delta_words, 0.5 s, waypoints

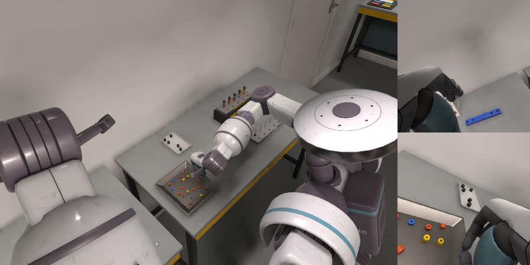R -28 1091 843, -4 100 9, -40 -9 91, 0, tips 24 44 133, 27 70 136, 9 54 85. L -282 455 303, 0 100 0, 83 0 -56, 119, tips 21 14 152, 30 -130 154, 6 -130 154. Base. Camera 1130, -1 70 72, 100 2 0

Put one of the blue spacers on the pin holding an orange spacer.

R right 114 up 26 away 95 ccw 4t500504499i501497498m500500499 L right 1 away 1 tipaway 0 B500500500
